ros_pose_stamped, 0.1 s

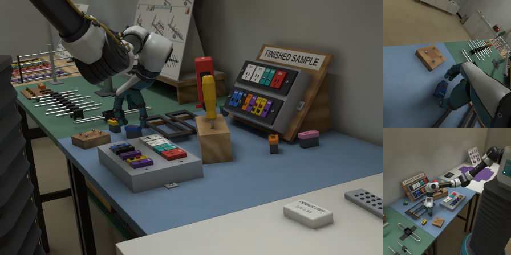R 515 -350 49, 0 0 -100, 62 79 0, 55, tips 14 12 125, 23 82 125, 6 82 125, -10 40 66, -21 39 59. Base. Camera -1195 -470 455, 97 -2 -25, -5 -99 -10
pose: {position: {x: 0.5149, y: -0.3503, z: 0.0488}, orientation: {x: -0.328, y: -0.945, z: -0.001, w: 0.000}}
gripper: {position: 0.0554}
thumb: {thumb_x: 0.0144, thumb_y: 0.0116, thumb_z: 0.1248}
index: {index_x: 0.0234, index_y: 0.0820, index_z: 0.1255}
middle: {middle_x: 0.0062, middle_y: 0.0820, middle_z: 0.1254}
ring: {ring_x: -0.0097, ring_y: 0.0403, ring_z: 0.0658}
little: {little_x: -0.0215, little_y: 0.0390, little_z: 0.0591}
base: {forward: 0.0000, left: 0.0000, turn_left: 0.000}

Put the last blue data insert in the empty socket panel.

pose: {position: {x: 0.5156, y: -0.3499, z: 0.0398}, orientation: {x: -0.327, y: -0.945, z: -0.001, w: 0.000}}
gripper: {position: 0.0556}
thumb: {thumb_x: 0.0145, thumb_y: 0.0113, thumb_z: 0.1248}
middle: {middle_x: 0.0062, middle_y: 0.0825, middle_z: 0.1254}
ring: {ring_x: -0.0097, ring_y: 0.0402, ring_z: 0.0658}
little: {little_x: -0.0214, little_y: 0.0391, little_z: 0.0587}
base: {forward: -0.0002, left: 0.0000, turn_left: 0.000}
